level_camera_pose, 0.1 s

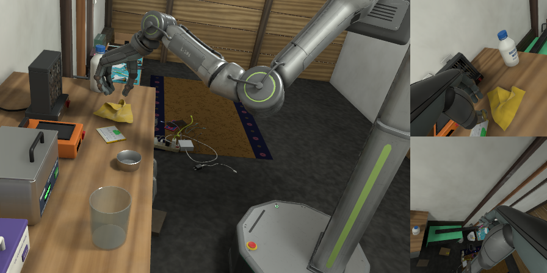R 52 -391 1465, 0 100 0, -87 0 50, 114, tips 18 -13 147, 25 124 148, 5 125 149, -15 125 145, -33 123 122. L -189 453 995, -1 100 1, 97 1 -23, 26, tips 18 -33 148, 25 -78 149, 5 -76 149, -15 -76 145, -33 -79 130. Camera 1365, 8 50 86, 99 -17 0
R513402616500600500413500550114t500500500i500500500m500500500r500500500l500500500 L453613499499600501597501477026t500500500i500500500m500500500r500500500l500500500

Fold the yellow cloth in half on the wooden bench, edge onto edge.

L452614500499600502592502460020t499497500i500504500m500505500r500505500l500505500
